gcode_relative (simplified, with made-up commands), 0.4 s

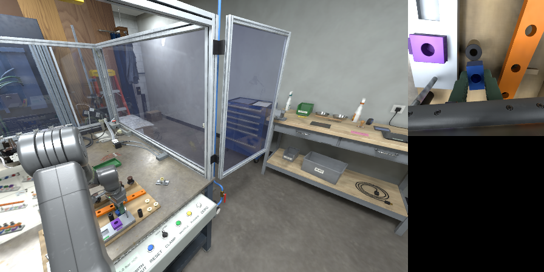R 581 -190 37, 0 0 -100, 98 17 0, 25. Base. Camera -105 -69 707, 61 -67 -42, -74 -67 0

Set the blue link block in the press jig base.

G91 G1 X-8.4 Y18.3 Z44.8 A0.1 B0.1 C9.6 S15.2
